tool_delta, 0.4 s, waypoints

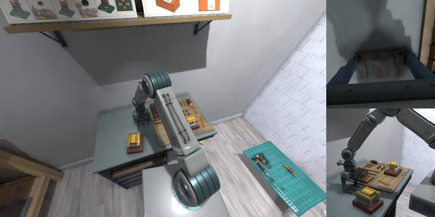R -169 736 546, -1 100 0, 95 1 31, 101. Base. Camera 749, 0 73 68, 100 0 0

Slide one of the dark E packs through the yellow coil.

R490500500499500500500
